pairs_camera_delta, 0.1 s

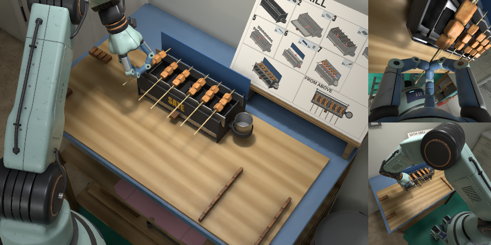R -123 -136 1470, 33 76 56, 71 19 -68, 0, tips 0 -9 132, 6 3 132, -6 4 132. Base. Camera 1242, 0 -60 -80

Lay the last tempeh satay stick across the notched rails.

position x=-2 y=+3 z=+11 rotation rx=+0.5 ry=-1.0 rz=-0.5 thumb thumb_x=+0 thumb_y=+2 thumb_z=-2 index index_x=-4 index_y=-3 index_z=-3 middle middle_x=+3 middle_y=-3 middle_z=-2
